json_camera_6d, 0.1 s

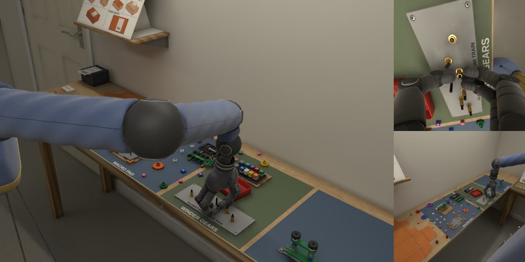R 64 259 1360, -12 84 54, -86 18 -47, 11, tips 0 -19 158, 15 16 160, -15 14 159. Base. Camera 1699, 1 -87 -49
{"arm": {"position": [0.064, 0.259, 1.360], "rotation": [0.493, 0.516, -0.700, -0.862, 0.183, -0.473], "gripper": 0.011, "thumb": [0.000, -0.019, 0.158], "index": [0.015, 0.016, 0.160], "middle": [-0.015, 0.014, 0.159]}, "base": [0.000, 0.000, 0.000]}

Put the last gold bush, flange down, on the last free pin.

{"arm": {"position": [0.064, 0.258, 1.360], "rotation": [0.493, 0.517, -0.700, -0.862, 0.182, -0.473], "gripper": 0.013, "thumb": [0.000, -0.018, 0.158], "index": [0.015, 0.017, 0.160], "middle": [-0.015, 0.017, 0.160]}, "base": [0.000, 0.000, 0.000]}
